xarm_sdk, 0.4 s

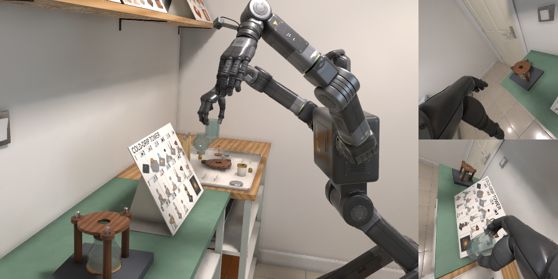R 533 9 291, 2 1 -100, 82 58 2, 49, tips 15 13 124, 24 77 125, 6 77 125, -10 42 56, -22 41 51. L 518 480 468, 0 0 -100, -47 -88 -1, 96, tips 15 12 123, 21 -106 124, 4 -106 125, -13 -107 122, -28 -104 102. Base. Camera 615 1605 597, -5 -97 -23, -100 3 6
right.set_servo_cartesian([533.5, 9.4, 290.7, 178.9, 0.1, 125.2])
right.set_gripper_position(436)
right.move_thumb(14.9, 12.9, 124.4)
right.move_index(23.5, 77.3, 125.5)
right.move_middle(6.5, 76.9, 125.5)
right.move_ring(-9.9, 42.1, 56.2)
right.move_little(-21.9, 41.4, 51.4)
left.set_servo_cartesian([518.2, 479.7, 467.9, -179.7, -0.1, -28.2])
left.set_gripper_position(850)
left.move_thumb(15.1, 12.0, 123.1)
left.move_index(21.1, -105.7, 124.2)
left.move_middle(4.0, -106.2, 125.3)
left.move_ring(-12.5, -106.9, 121.6)
left.move_little(-28.1, -104.4, 102.2)
base.move(0.0, 0.0, 0.0)

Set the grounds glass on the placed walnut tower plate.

right.set_servo_cartesian([534.8, 11.5, 290.3, 179.0, 0.1, 125.2])
right.set_gripper_position(307)
right.move_thumb(15.9, 31.8, 121.6)
right.move_index(22.5, 68.8, 124.4)
right.move_middle(6.4, 67.2, 122.5)
right.move_ring(-10.0, 42.2, 55.9)
right.move_little(-21.5, 41.4, 51.5)
left.set_servo_cartesian([519.7, 482.2, 466.3, -179.8, -0.1, -28.2])
base.move(38.4, 97.1, 0.0)
